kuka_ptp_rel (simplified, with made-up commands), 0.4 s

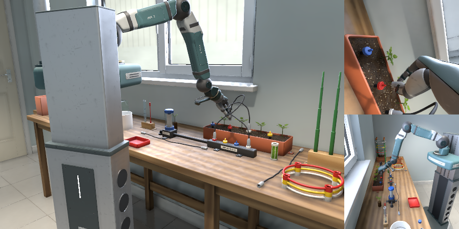R joints 37 64 100 -35 -39, 547 -374 145, 4 -50 -87, 99 -11 11, 1, tips 15 35 124, 16 58 125, 6 45 63. Torso joints 793. Base. Camera -791 -603 459, 90 37 -22, 37 -93 -2

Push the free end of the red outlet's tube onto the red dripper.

PTP_REL {A1 0.02, A2 1.09, A3 -0.86, A4 -0.08, A5 -0.68}
GRIP(0.2)
